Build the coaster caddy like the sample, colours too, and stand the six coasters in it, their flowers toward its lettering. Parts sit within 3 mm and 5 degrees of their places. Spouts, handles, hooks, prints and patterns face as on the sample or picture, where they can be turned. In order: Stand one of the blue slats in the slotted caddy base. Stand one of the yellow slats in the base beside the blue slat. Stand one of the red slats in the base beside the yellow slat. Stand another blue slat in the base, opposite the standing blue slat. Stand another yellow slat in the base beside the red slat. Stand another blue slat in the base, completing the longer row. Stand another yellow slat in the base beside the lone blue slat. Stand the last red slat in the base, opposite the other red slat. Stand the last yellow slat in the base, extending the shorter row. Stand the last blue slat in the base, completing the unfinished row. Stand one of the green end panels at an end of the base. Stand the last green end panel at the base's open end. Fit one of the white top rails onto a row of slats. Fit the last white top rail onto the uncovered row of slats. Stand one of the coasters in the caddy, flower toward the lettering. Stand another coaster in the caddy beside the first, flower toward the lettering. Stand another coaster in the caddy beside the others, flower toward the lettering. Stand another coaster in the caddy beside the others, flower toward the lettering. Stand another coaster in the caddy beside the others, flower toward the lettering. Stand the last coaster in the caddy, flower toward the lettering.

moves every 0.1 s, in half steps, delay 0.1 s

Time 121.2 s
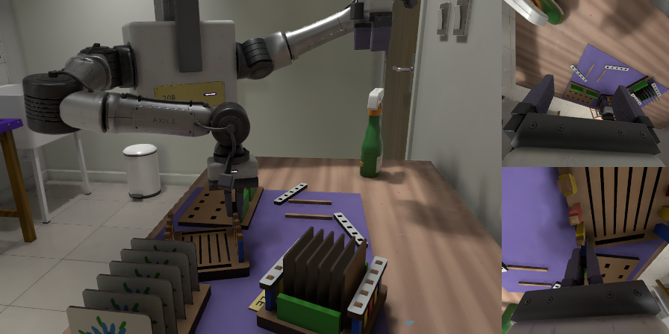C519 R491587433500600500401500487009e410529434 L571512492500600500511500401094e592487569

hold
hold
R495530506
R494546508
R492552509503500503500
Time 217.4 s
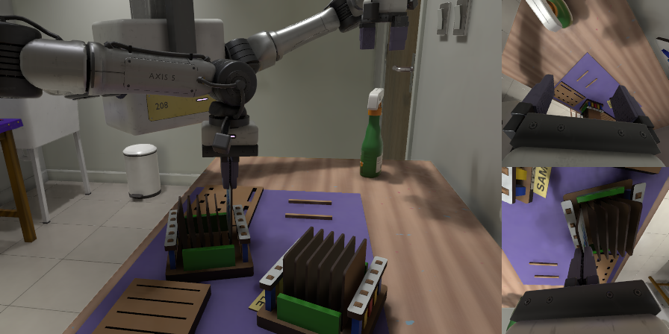C519 R490568417494600499401494487002e417507388 L579512498500600500539500408094e578487577

R500528500
hold
hold
hold
hold
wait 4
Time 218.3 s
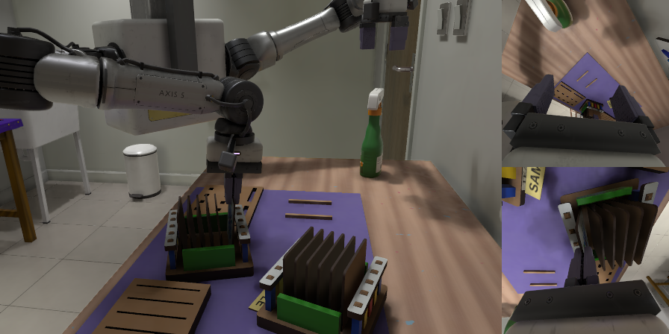C519 R491573417491600499401491487002e420511388 L579512498500600500539500408094e578487577

R501504498
R504508498
R507508501
R509504502
R504504501501500498500
R497504500501500496500
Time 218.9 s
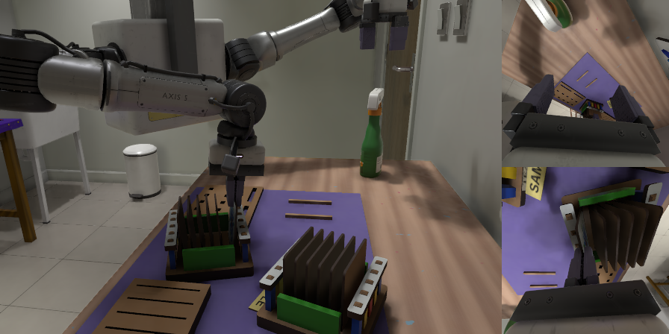C519 R492574417490600499401490487002e422511389 L579512498500600500539500408094e578487577

R496504499
R497502500500500497500
hold
hold
R494506498502500491500
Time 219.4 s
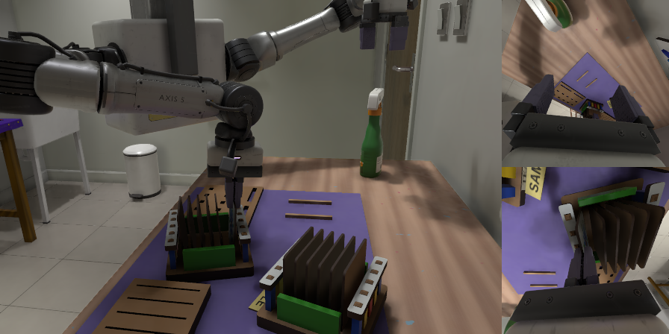C519 R491575417493600499401493487002e420512388 L579512498500600500539500408094e578487577

R487512497503500484500
R486514499502500481500
R490510500501500486510
R496504499502500491506
R498496499
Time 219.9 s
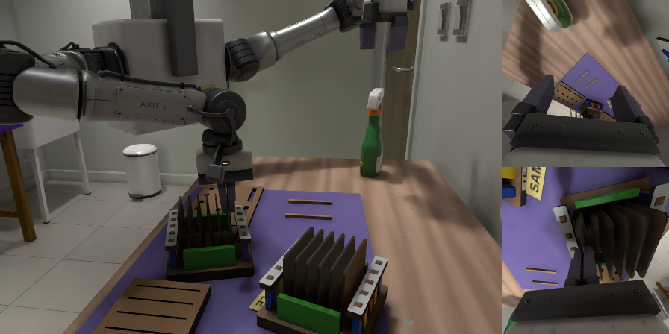C519 R489577417504600500401504487002e413515387 L579512498500600500539500408094e578487577

R500476500500500500500e499478502
R499448502499500502540
R485424511499500504540
R470416524501500506540
R450428542501500506540
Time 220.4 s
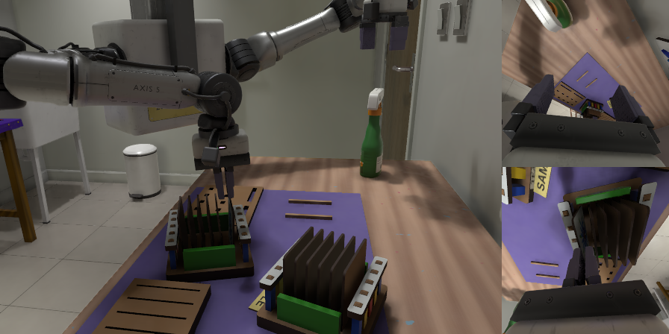C519 R487566418504600500401504487012e409507388 L579512498500600500539500408094e578487577

R435446553498500506540
R441464550498500506540
R457476537499500504536
R476490519e490486502
R492498506502500501500
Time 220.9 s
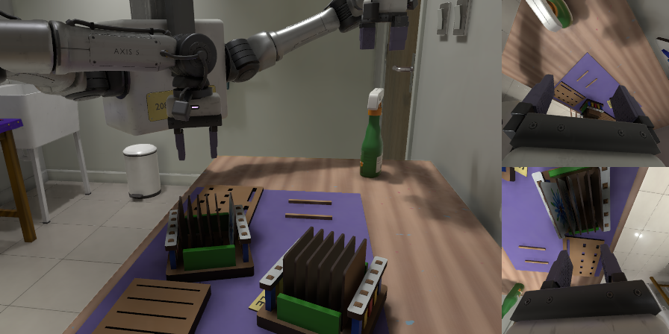C519 R474554430500600499401500486057e403501389 L579512498500600500539500408094e578487577

hold
R500500500
hold
hold
R512512489500500500463
R526524478
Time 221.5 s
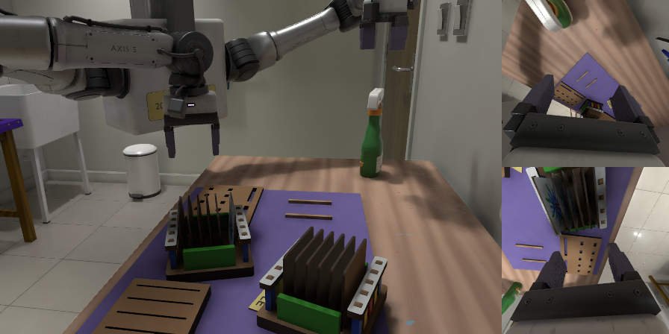C519 R473554430500600500401500487070e403500389 L579512498500600500539500408094e578487577

R541538466
R547546459
R550554455
R547552459
R531546471
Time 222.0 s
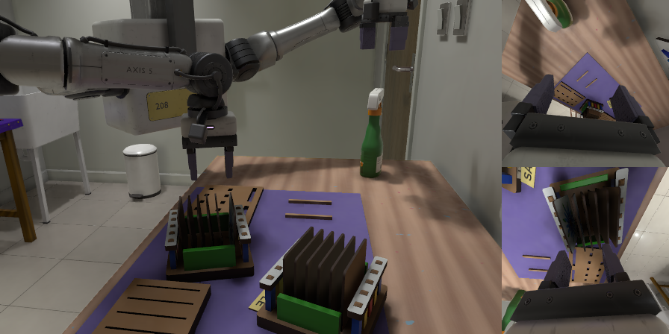C519 R483564421499600500401499487048e409507388 L579512498500600500539500408094e578487577

R516538484
R504522495
hold
R500500500
hold
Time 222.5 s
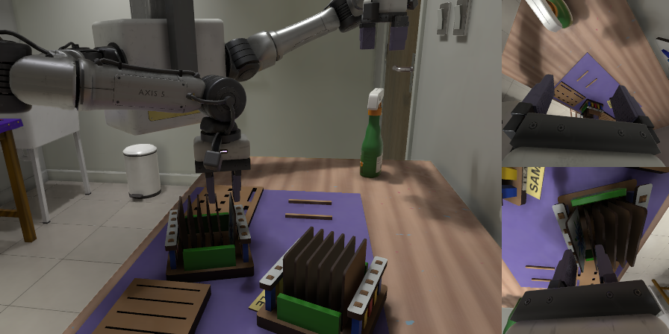C519 R487572417500600500401500487033e413511387 L579512498500600500539500408094e578487577

R500500500
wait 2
R500512500e498502499
R500524500501502498500e504502501
R500520500e504506501
R500506500500500500500
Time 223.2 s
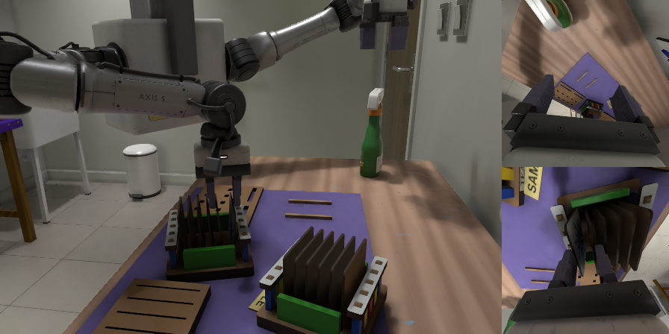C519 R487575417500600500401500487033e413512387 L579512498500600500539500408094e578487577

hold
hold
R500500500500500500480
hold
hold
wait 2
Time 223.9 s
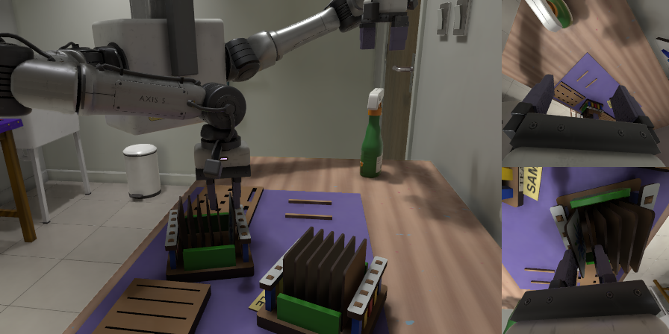C519 R487575417500600500401500487027e413512387 L579512498500600500539500408094e578487577

hold
hold
hold
R499496502
R492480501
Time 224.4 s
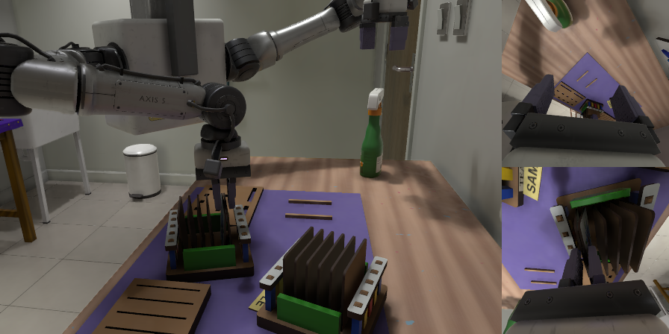C519 R487575417500600500401500487013e413512387 L579512498500600500539500408094e578487577

R480464496
R455470492
R436490489500500500495
R445508494
R471516497
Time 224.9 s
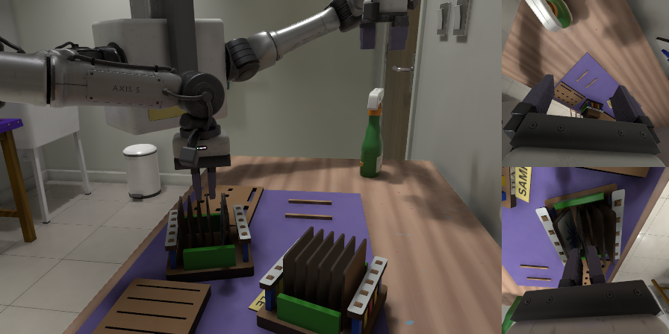C519 R476571415500600500401500487013e401511387 L579512498500600500539500408094e578487577

hold
hold
R500500500
hold
hold
